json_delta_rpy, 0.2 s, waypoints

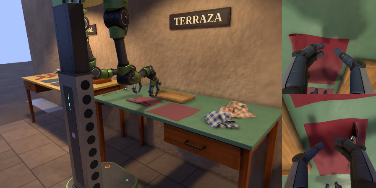R 544 -94 868, 0 0 -100, -100 2 0, 24, tips 0 -21 145, 12 20 147, -12 20 146. L 554 130 866, 0 0 -100, 100 3 0, 25, tips 0 21 145, 12 -20 147, -12 -20 147. Base. Camera -744 -1258 1355, 67 69 -26, 71 -70 -4

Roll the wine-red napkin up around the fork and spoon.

{"right": {"position": {"x": 30.1, "y": -11.9, "z": -8.8}, "rotation": {"roll": 0.0, "pitch": -0.4, "yaw": -0.5}, "thumb": {"thumb_x": 0.0, "thumb_y": 0.2, "thumb_z": -0.5}, "index": {"index_x": 0.0, "index_y": -0.3, "index_z": -0.1}, "middle": {"middle_x": 0.0, "middle_y": -0.1, "middle_z": 0.1}}, "left": {"position": {"x": 24.1, "y": -0.9, "z": -7.8}, "rotation": {"roll": 0.0, "pitch": -0.1, "yaw": 0.0}, "grip": 0.19, "thumb": {"thumb_x": 0.0, "thumb_y": 0.7, "thumb_z": -0.1}, "index": {"index_x": 0.0, "index_y": 0.1, "index_z": 0.1}, "middle": {"middle_x": 0.0, "middle_y": 0.1, "middle_z": 0.1}}}
